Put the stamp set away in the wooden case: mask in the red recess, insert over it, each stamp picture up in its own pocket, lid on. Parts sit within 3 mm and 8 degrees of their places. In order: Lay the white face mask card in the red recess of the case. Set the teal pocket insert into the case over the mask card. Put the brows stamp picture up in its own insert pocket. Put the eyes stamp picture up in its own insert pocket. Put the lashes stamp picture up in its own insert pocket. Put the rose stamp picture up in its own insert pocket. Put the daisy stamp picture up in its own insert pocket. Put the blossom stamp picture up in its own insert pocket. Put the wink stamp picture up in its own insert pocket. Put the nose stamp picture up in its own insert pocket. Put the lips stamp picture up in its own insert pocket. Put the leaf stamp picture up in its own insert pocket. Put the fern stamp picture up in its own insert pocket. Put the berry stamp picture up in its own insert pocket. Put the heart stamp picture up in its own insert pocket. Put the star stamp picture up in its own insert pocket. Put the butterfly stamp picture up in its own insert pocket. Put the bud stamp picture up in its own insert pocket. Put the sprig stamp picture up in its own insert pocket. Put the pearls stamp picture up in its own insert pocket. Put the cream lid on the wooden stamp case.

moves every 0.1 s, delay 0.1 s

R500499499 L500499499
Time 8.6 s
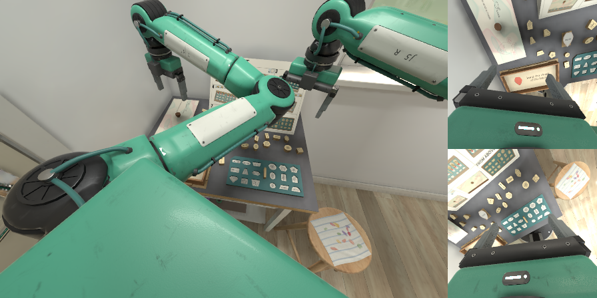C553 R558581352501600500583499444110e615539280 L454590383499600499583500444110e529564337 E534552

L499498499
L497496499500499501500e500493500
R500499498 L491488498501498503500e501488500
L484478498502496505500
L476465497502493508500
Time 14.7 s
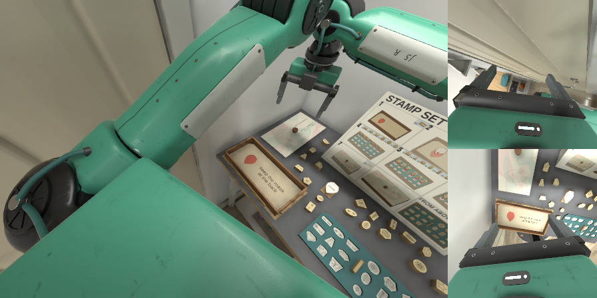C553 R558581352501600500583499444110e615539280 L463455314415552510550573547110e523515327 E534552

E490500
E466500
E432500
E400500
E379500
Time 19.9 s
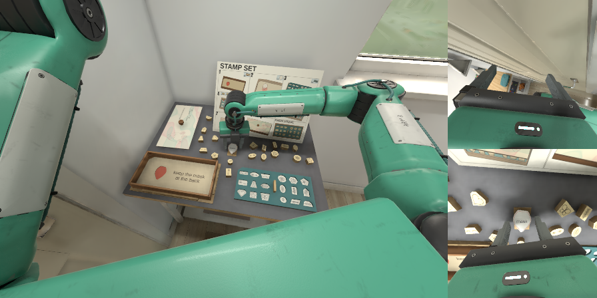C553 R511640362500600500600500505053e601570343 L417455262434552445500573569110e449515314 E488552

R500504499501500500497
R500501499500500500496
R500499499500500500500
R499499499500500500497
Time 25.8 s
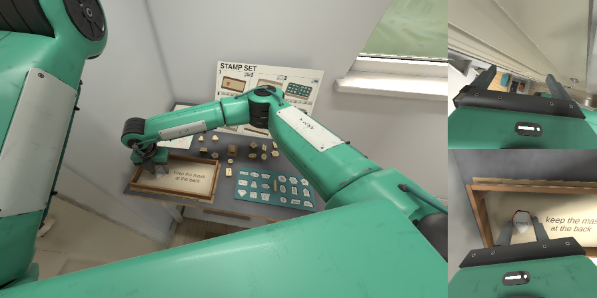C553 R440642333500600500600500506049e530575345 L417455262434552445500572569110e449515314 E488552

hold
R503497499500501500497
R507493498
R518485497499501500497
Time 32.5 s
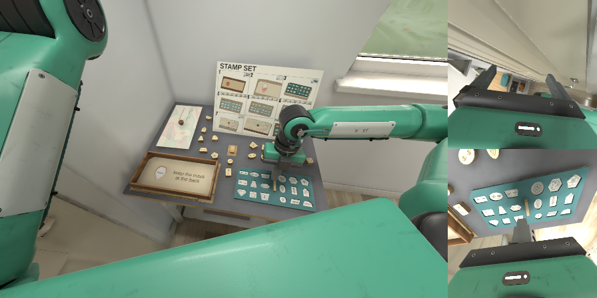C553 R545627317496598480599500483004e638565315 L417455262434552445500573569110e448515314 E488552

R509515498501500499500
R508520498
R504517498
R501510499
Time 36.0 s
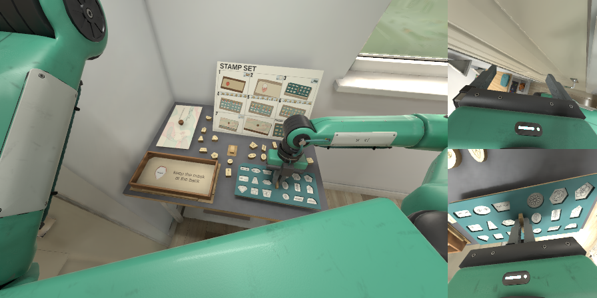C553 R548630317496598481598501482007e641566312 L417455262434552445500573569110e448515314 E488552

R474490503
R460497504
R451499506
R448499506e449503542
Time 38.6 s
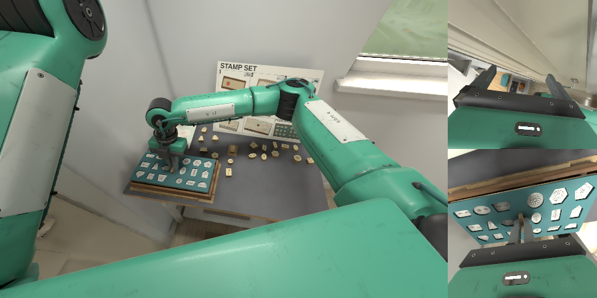C553 R456629329496598480599500483007e551572350 L417455262434552445500573569110e449515314 E488552

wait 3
R500499499500499500500
R501499499
R501500499
R501500499
R501501499
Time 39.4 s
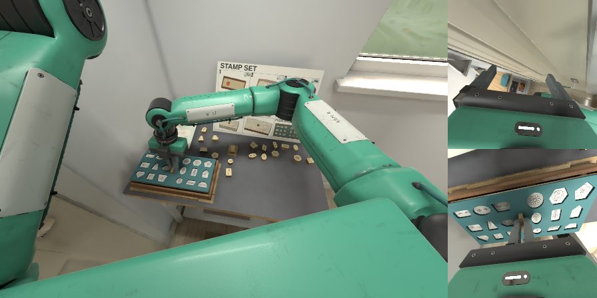C553 R457630329496598480599500484007e551572350 L417455262434552445500573569110e449515314 E488552

R501503499
R500505499
R500505499
R500504499
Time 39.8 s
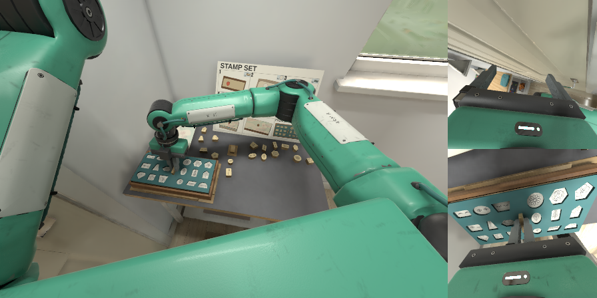C553 R457632329496598480599500484007e551574350 L417455262434552445500573569110e449515314 E488552

R500503499
R500504499
R501504499
R501504499
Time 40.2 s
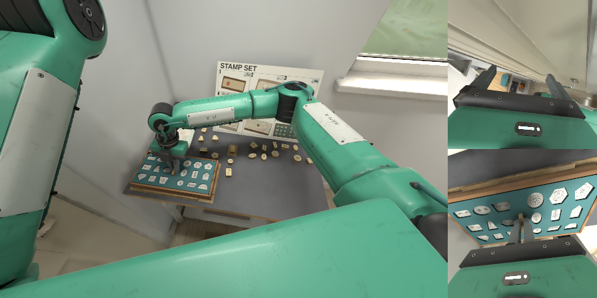C553 R457634329496598480599500484007e551575350 L417455262434552445500573569110e449515314 E488552

R501504499
R500504499
R500504499
R500504499
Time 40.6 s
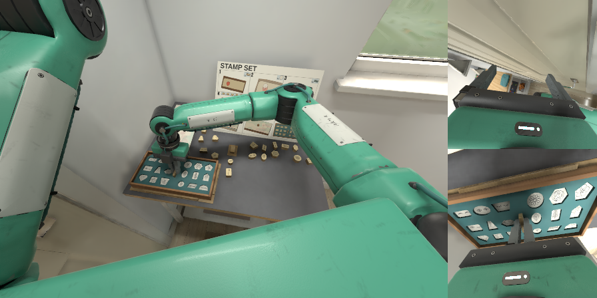C553 R457636329496598480599500484007e551576350 L417455262434552445500573569110e449515314 E488552

R500504499
R500504499
R500504499
R500503499
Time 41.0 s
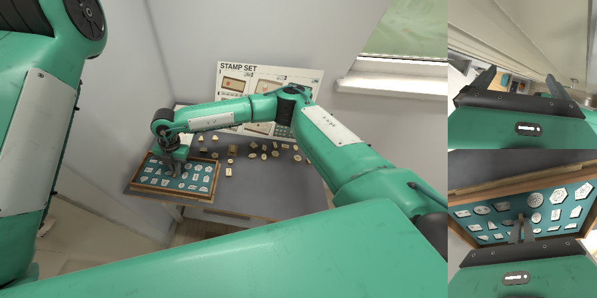C553 R457639329496598480599500484007e550577349 L417455262434552445500573569110e449515314 E488552

R500499499
hold
hold
hold
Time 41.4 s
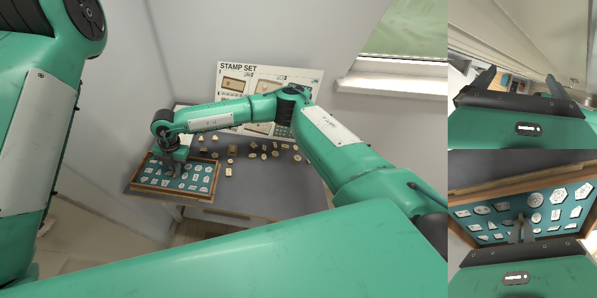C553 R457639329497598480599500484007e550577349 L417455262434552445500573569110e449515314 E488552

hold
hold
R501499500500500500515
hold
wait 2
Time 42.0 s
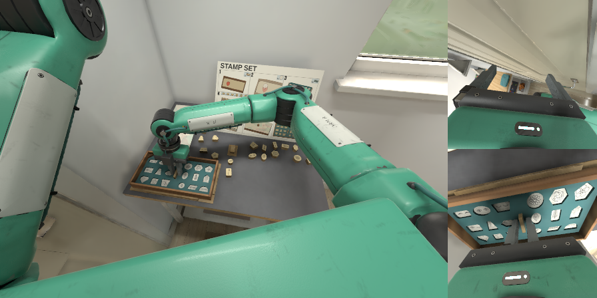C553 R457639329497598480599500484022e551577349 L417455262434552445500573569110e449515314 E488552

R500498499
R500491499
R501485499
R505482500501499500500
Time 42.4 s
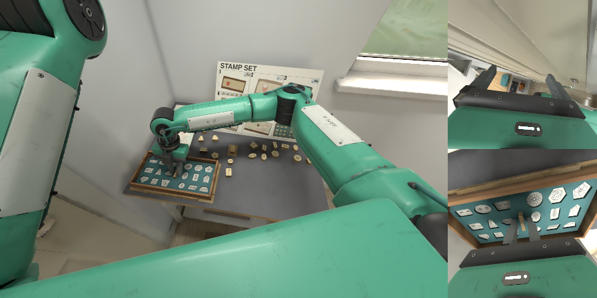C553 R457635329496598480599500484022e551575350 L417455262434552445500573569110e449515314 E488552

R511483503
R526489509501499500500
R541496514502498500500
R552500518503497499500
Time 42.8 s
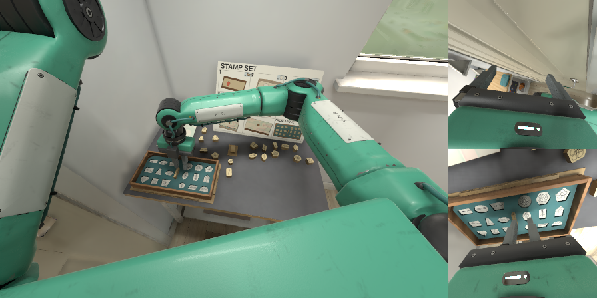C553 R467631333497598482599501486022e562572351 L417455262434552445500573569110e449515314 E488552

R558500520504496499500
R561500521504496499500
R562499522503497499500
R561499521503497499500
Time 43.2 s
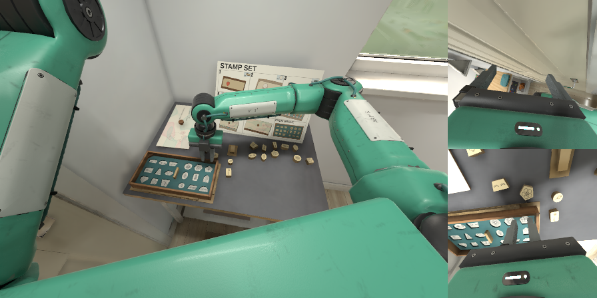C553 R493631342498599487600501491022e586570348 L417455262434552445500573569110e449515314 E488552

R561499521503497499500e557492482
R560499521504497499500e554491479
R560499522504496499500e551492476
R561500521503496499500
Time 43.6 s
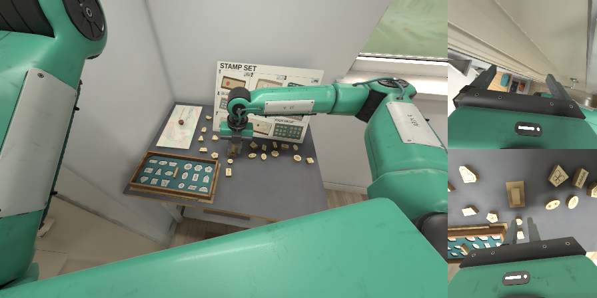C553 R519631352499600493600500496022e610567338 L417455262434552445500573569110e448515314 E488552

R559500521503497500500
R559501521504497500500
R558504520504497499500
R553509518503497499500
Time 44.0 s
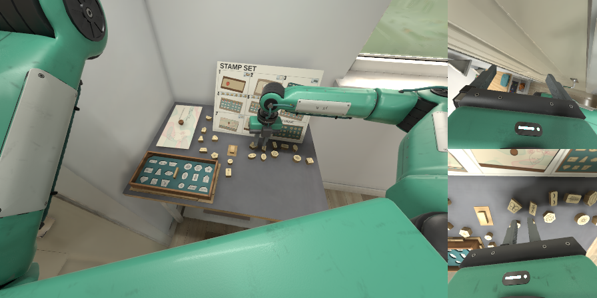C553 R545632361499600497600501501022e629566325 L417455262434552445500573569110e448515314 E488552

R544512515503497499500
R528509510
R514505505
R504501501
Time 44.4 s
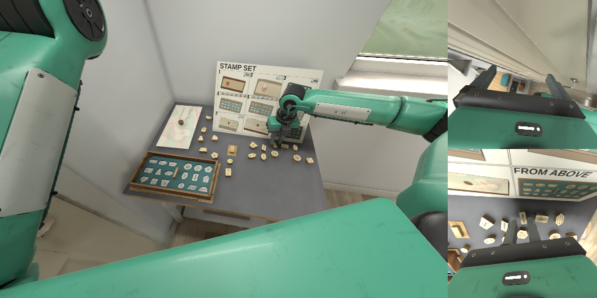C553 R558637366500600500600500504022e636566317 L417455262434552445500573569110e448515314 E488552

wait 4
R499499499
hold
hold
hold
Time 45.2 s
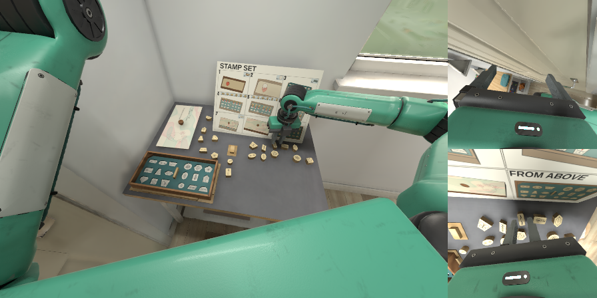C553 R558637366500600500600500504022e636566317 L417455262434552445500573569110e448515314 E488552

R498503499e499498502
R497507499
R498510499501500500500
R499511499
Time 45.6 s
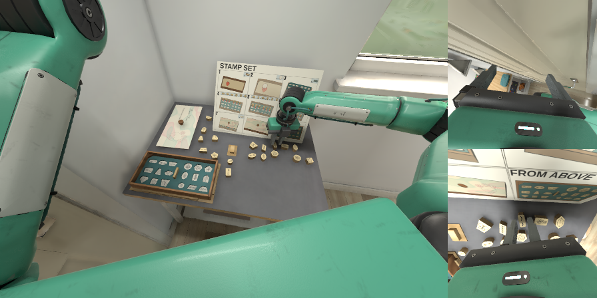C553 R558640366500600500600500504022e636566318 L417455262434552445500573569110e448515314 E488552

R499508498
R499504499500500500487
R499501499
hold
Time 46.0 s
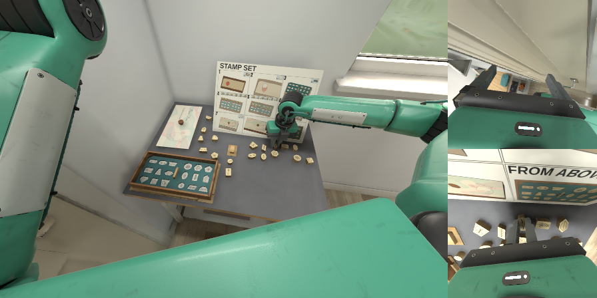C553 R558642366500600500600500504013e635567318 L417455262434552445500573569110e448515314 E488552

hold
R499499499500500500496
R499495499500500500504
R499488499
R499476499
R499468499
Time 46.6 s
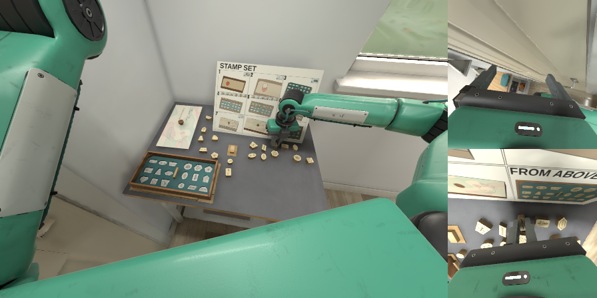C553 R558637366500600500600500504013e636566318 L417455262434552445500573569110e448515314 E488552

R496473498500499500500
R490482498500497500500
R476492495500493500500
R461497493500488500500e475499525
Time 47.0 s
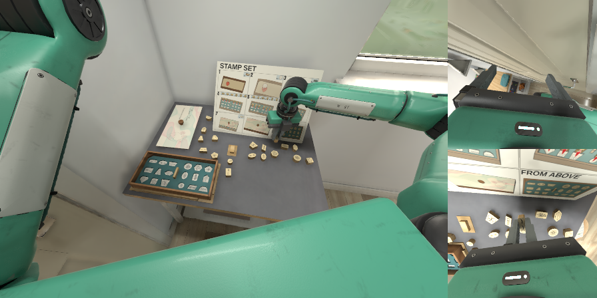C553 R553629365499600500600501509013e634564320 L417455262434552445500573569110e448515314 E488552

R449499491500484500500e467501531
R441498489500482500500e458502535
R438499488500482500500e453503535
R438499488500481501500e451503532
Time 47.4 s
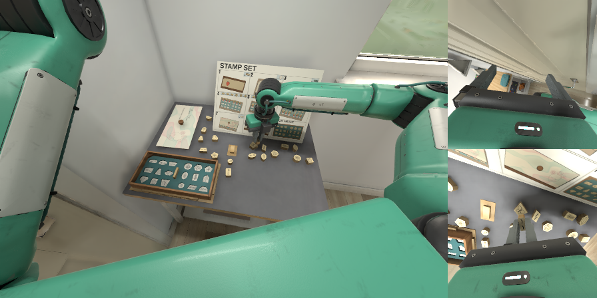C553 R529629361500600500594500534013e617564334 L417455262434552445500573569110e448515314 E488552

R438499488500481501500e449504529
R438499488500481501500e447504526
R438499488500482500500e445504523
R439499489501482500500e441501520
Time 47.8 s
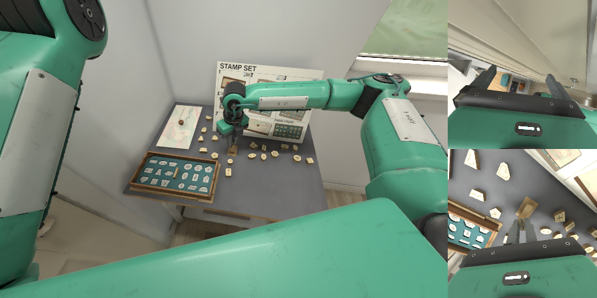C553 R503629356500600500581500559013e595566346 L417455262434552445500573569110e448515314 E488552

R438499489501481501500
R438499488500481501500
R438498488500482501500
R438499488500482500500
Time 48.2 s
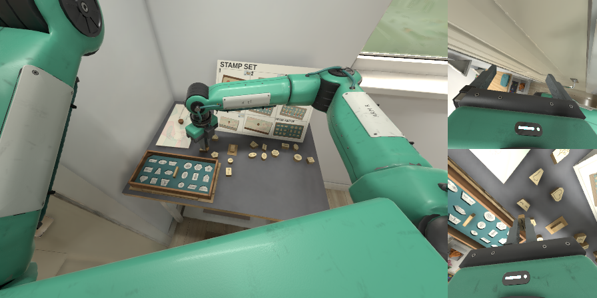C553 R476628352500600500561501579013e569565351 L417454262434552446500572569110e449514313 E488552

R439499489501481500500
R439499489501481501500
R439499489501481501500
R440500489500482501500
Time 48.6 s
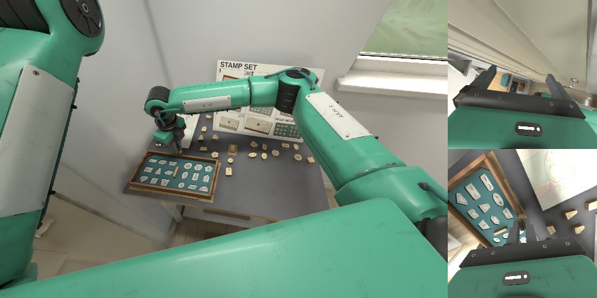C553 R450628348500600500537500593013e542566349 L417454262434552446500573569110e449514313 E488552

R446500490500484501500
R456500492501486501500
R472500495501491501500
R487502497500496501500
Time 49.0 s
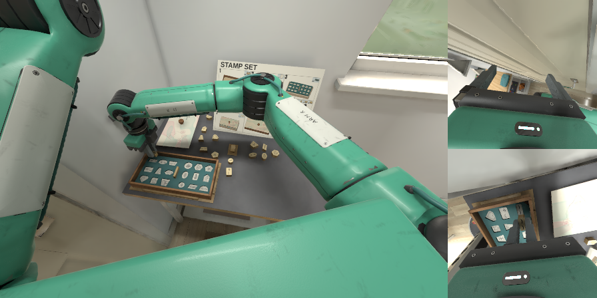C553 R431628344500600500517500598013e524566344 L417454262434552446500572569110e449514313 E488552

R496506499
R500509500
R501507500501500500500
R501504500
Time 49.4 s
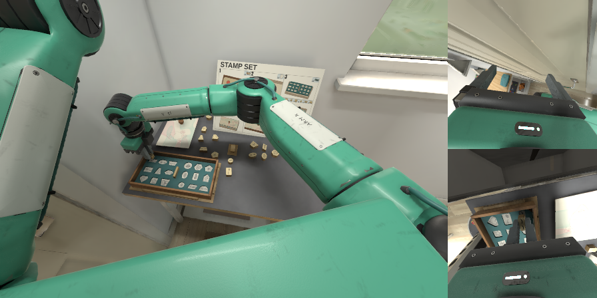C553 R429631344499600500516500599013e522568343 L417454262434552445500573569110e449514313 E488552

R501501499
hold
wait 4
R502499500
hold
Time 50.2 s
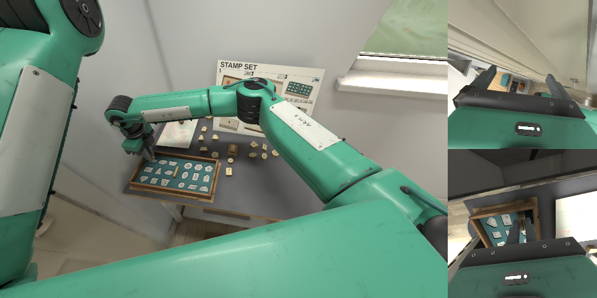C553 R430632344499600500516500599013e523568343 L417454262434552445500573569110e449514313 E488552

hold
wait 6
R501501498500499500500
R501503498
R501505498
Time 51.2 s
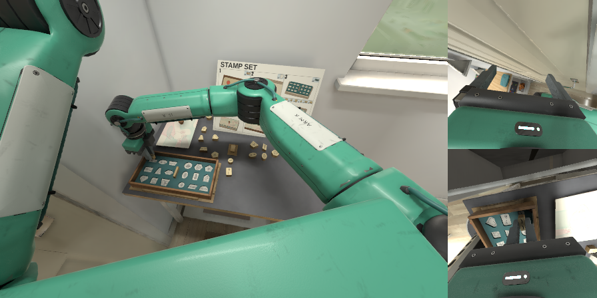C553 R430632344500600500516500599013e523569343 L417454262434552445500573569110e449514313 E488552

R500507499
R500507499
R501507499
R501505499
